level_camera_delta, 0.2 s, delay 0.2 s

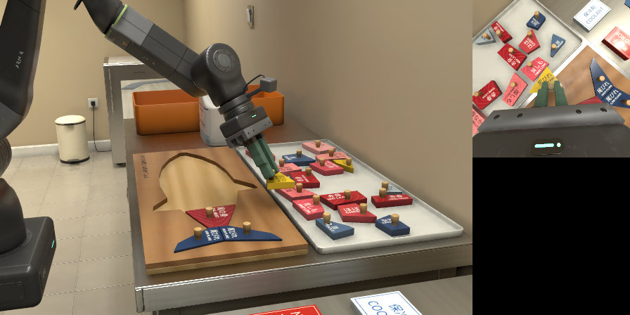R 58 318 936, 45 86 -23, -47 1 -88, 12. Base. Camera 417, -1 30 95, 100 2 0

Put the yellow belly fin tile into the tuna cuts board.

R385501508500495501488
